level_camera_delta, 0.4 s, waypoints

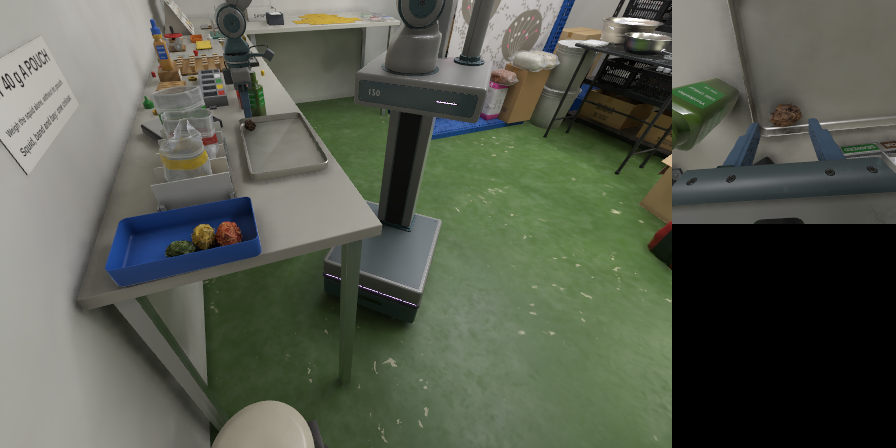R -267 349 920, 0 100 0, 29 0 -96, 59. Base. Camera 1236, 0 66 75, 100 0 0

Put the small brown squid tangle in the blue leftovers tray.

R499547497501499500500 B500500500
